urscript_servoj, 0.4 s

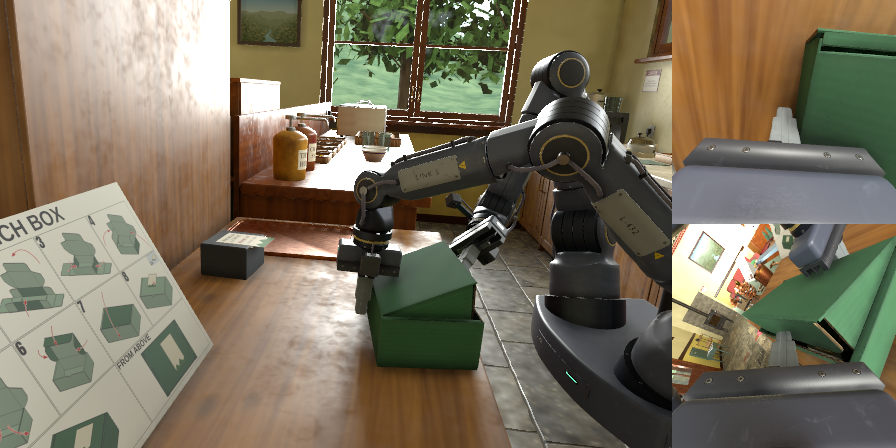R joints -39 20 -36 142 116 52 -119, 380 -11 112, 50 80 -33, 49 -57 -66, 0. L joints -22 53 7 69 -28 65 -51, 561 -1 34, 7 0 -100, -100 0 -7, 0. Torso joints 395. Base. Camera 641 852 419, -3 -97 -26, -100 2 5
servoj([-0.6747, 0.3478, -0.6202, 2.4825, 2.0293, 0.9008, -2.0722]) # right
rq_move(255) # right
servoj([-0.3779, 0.9301, 0.1157, 1.2107, -0.4883, 1.1414, -0.8928]) # left
rq_move(255) # left
set_torso([0.395])
set_base([0.000, 0.000, 0.0000])

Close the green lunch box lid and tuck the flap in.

servoj([-0.6921, 0.2723, -0.6329, 2.5603, 2.0325, 0.8729, -2.1072]) # right
rq_move(254) # right
servoj([-0.4002, 0.8979, 0.0918, 1.2825, -0.5334, 1.0416, -0.8457]) # left
set_base([0.000, 0.000, -0.0005])
